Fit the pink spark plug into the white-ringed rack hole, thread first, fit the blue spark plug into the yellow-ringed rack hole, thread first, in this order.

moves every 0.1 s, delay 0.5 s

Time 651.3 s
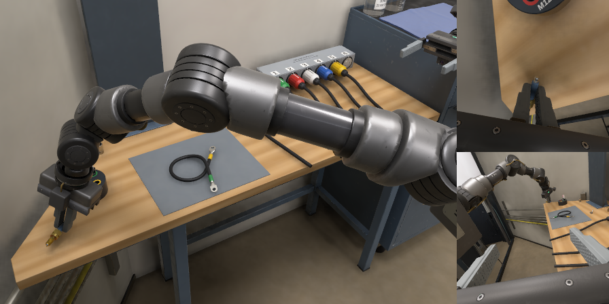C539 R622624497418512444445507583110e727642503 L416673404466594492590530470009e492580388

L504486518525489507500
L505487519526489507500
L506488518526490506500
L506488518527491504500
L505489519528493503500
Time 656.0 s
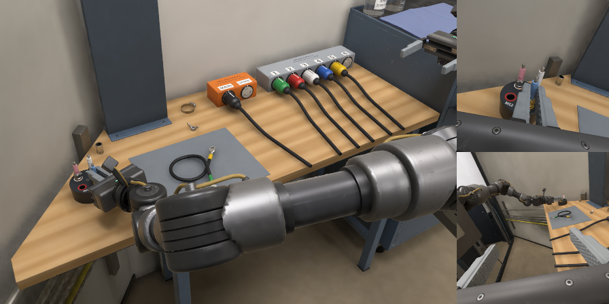C539 R622624497418512444445507583110e727642503 L426665437430521568570500572009e492607346

L504497496
L510493491
L516487484500500500540
L521478479499500500540
L525471477500500500539
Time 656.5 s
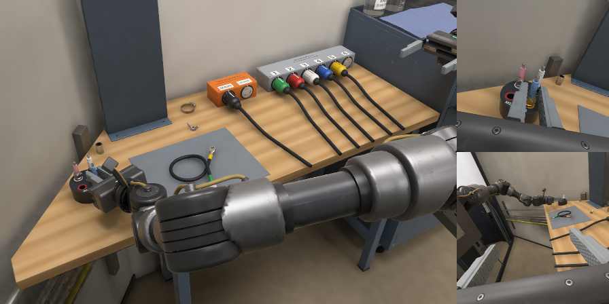C539 R622624497418512444445507583110e727642503 L426665437430521568570500572017e492607346

L524465478500500500500
L520462481
L515467486
L510477491
L505487495
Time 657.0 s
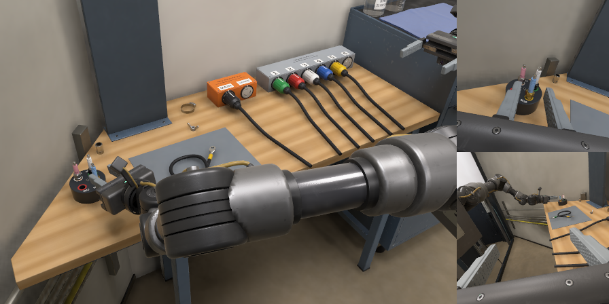C539 R622624497418512444445507583110e727642503 L433658429430522568570500572043e494597343

hold
hold
hold
hold
hold
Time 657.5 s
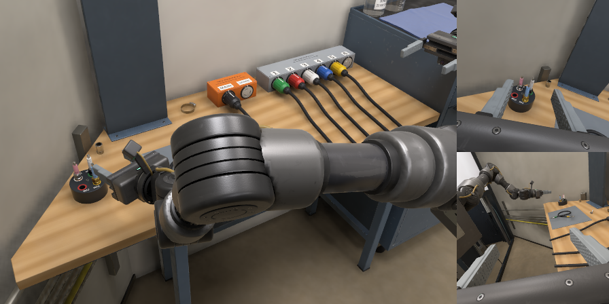C539 R622624497418512444445507583110e727642503 L442643421430522568569500572060e499576339

hold
hold
hold
hold
hold
